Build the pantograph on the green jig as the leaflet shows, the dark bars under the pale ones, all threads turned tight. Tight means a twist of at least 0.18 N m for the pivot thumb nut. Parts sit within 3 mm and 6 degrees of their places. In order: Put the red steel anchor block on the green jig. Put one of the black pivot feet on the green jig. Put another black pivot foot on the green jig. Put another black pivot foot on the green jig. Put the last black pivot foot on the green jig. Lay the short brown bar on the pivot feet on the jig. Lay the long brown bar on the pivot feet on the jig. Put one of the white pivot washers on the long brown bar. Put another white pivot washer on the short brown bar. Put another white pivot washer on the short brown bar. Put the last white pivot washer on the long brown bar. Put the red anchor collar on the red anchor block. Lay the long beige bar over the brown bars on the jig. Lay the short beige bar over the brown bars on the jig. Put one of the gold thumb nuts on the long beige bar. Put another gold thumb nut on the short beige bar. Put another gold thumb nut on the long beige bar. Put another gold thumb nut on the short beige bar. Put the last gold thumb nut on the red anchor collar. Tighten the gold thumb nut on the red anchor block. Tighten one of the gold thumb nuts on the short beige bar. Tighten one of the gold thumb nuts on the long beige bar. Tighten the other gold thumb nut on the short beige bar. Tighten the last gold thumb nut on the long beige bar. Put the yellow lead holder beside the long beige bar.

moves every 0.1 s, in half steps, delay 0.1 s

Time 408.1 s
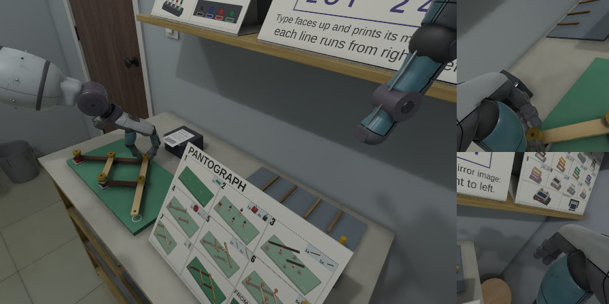C535 R549521296500600500600500507119t521486652i530630654m506630655e565496192 L433635434500600500409500459016t522460653i533423654m508424654e318533376

L500500500500550500500
L500500500498552500500
L500500502498552500500
L500500502500564500500
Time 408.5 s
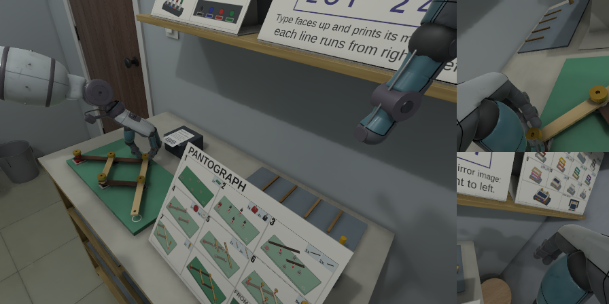C535 R549521296500600500600500507119t521486652i530630654m506630655e565496192 L433635434500600500400500494016t522460653i533423654m508424654e320537378

L500500500500576500500
L500500502498588500500
L502500501499598502500t499488497
L502502501499606502500
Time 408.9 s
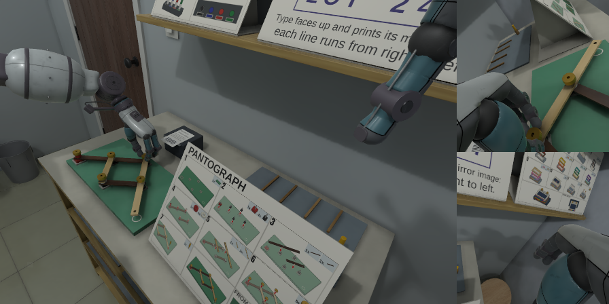C535 R549521296500600500600500507119t521486652i530630654m506630655e565496192 L433635434502600501412501547016t522460653i533423654m508424654e327544384

L502502501499608504500
L502502501499608504500
L502500500501608504500
L502500500501588504500
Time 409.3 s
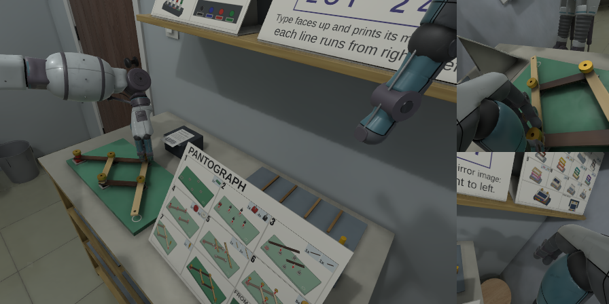C535 R549521296500600499600500507119t521486652i530630654m506630655e565496192 L434635434503600500469501595016t522460653i533423654m508424654e343553395

L502500500501548506500
L500500500
L500500500501502504500
hold
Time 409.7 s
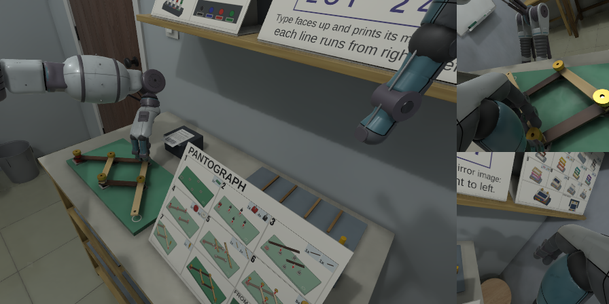C535 R549521296500600499600500507119t521486652i530630654m506630655e565496193 L434635434502600500500500600016t522460653i533423654m508424654e351557398

Li500505499
L500500500500494502500t500493498i500503499m500503498
L498500500500482502500t500499500i500501500m500501500
L498500500500458500500t500501500i499499500m500499500
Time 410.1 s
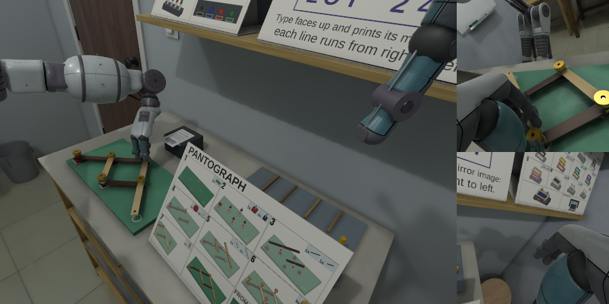C535 R549521296500600499600500507119t521486652i530630654m506630655e565496192 L434635434500600500497500600017t522461653i534423654m508424654e352557398

L498500499500428500500
L498500499500406498500t500501500i500499500m500499500
L496500499501398498500i500499500m500499500
Re500500498 L496498499501396498500t501503500i500496500m500496500e415454450
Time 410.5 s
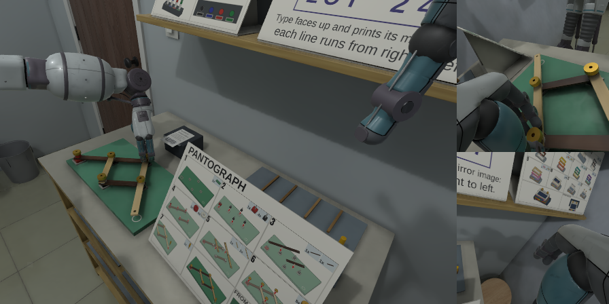C535 R549521296500600500600500507119t521486652i530630654m506630655e565496192 L434636434500600500447500585021t521463654i533421654m508423654e343553394

L498498499501396498500m500497500
L500498498501398496500i500498500m500498500
L498500499501406496500m500498500
L498498499501414496500t500501500
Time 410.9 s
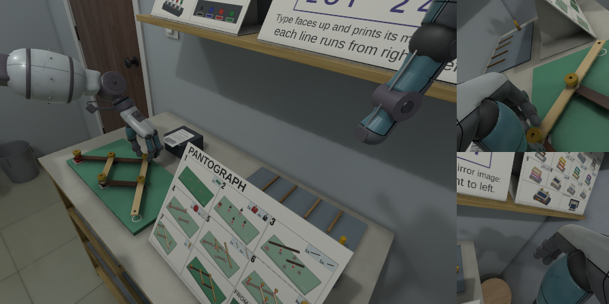C535 R549521296500600500600500507119t521486652i530630654m506630655e565496192 L434635434499600500404499528026t522466654i533418654m508419654e327544385

L500500498501428498500
L500498498501442498500m501500500
L500500498501452498500e483472481
L500500498503452497500
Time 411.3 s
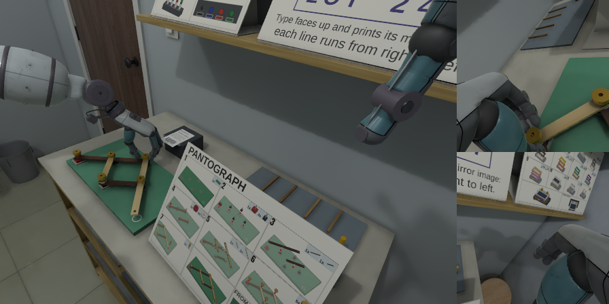C535 R549521296500600499600500507119t521486652i530630654m506630655e565496192 L433635434500600499402500480028t522466653i533418654m509418654e320536378

L501500498502454500500
L501498498502456500500e494486493
L501500498502456500500
L502498500502454500500
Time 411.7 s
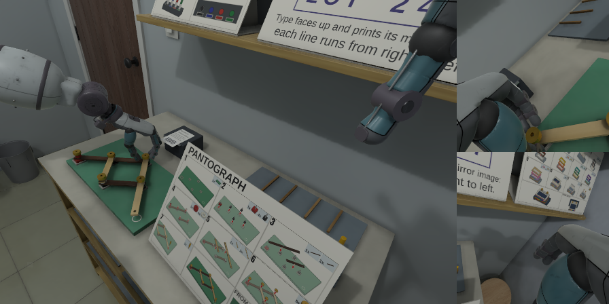C535 R549521296500600500600500507119t521486652i530630654m506630655e565496192 L433635434500600499413500450028t522466653i533418654m509418654e319531376

L500502500500454500500
L500500500502446500500e498522500
L502500500502438501500
L502498500502432501500
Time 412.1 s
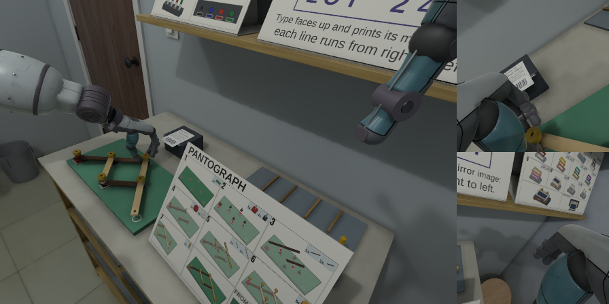C535 R549521296500600499600500507119t521486652i530630654m506630655e565496192 L433636433501600499437500422028t522466653i533418654m509418654e318533376

L502498501500420502500
L502500500500408502500
L502500500500400502500
L502502500501400504500
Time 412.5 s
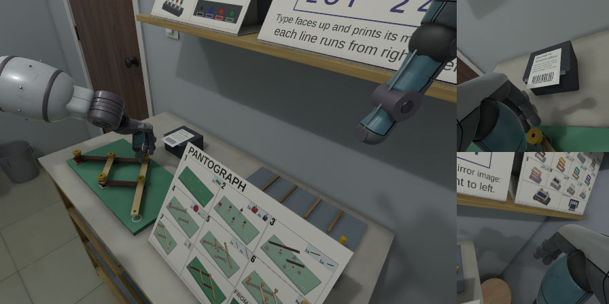C535 R549521296500600500600500507119t521486652i530630654m506630655e565496192 L434635433502600499482499402028t522466653i533418654m509418654e322539381

L502502500501432504500
hold
hold
hold
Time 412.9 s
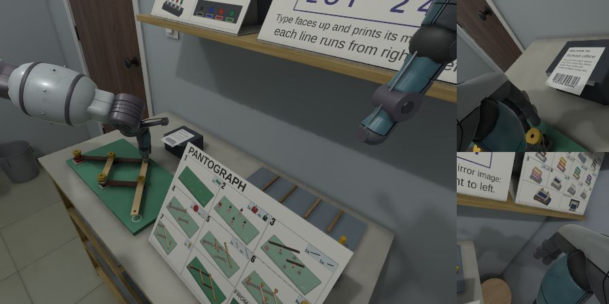C535 R549521296500600499600500507119t521486652i530630654m506630655e565496192 L434635434502600500530499404028t522466653i533418654m509418654e332546388

L500500498500500502500
hold
Lt500496500i501502501m500503500
Lt500494500i501503501m500505500
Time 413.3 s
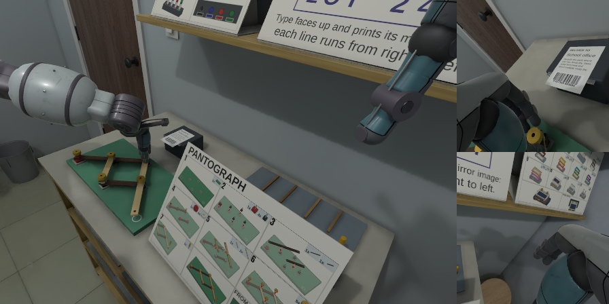C535 R549521296500600500600500507119t521486652i530630654m506630655e565496192 L434635433501600500530500404028t522466653i533418654m509418654e332547388

Li500505500m500505500
Lt500498500i500502500m500501500
Lt500494498i499503499m499502499
Lt500490497i499505498m499504498
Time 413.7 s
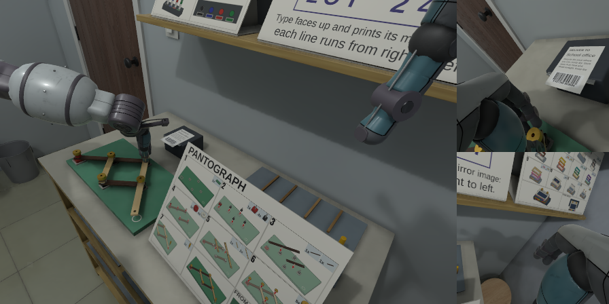C535 R549521296500600500600500507119t521486652i530630654m506630655e565496192 L434635433501600500530500404020t522462654i534422655m509422655e332547389

L500500500500518500500
L498500500500558500500m500505498
L496498501500592500500t501491498e433454448
L496498499500604498500t501490497i500505499m500505498
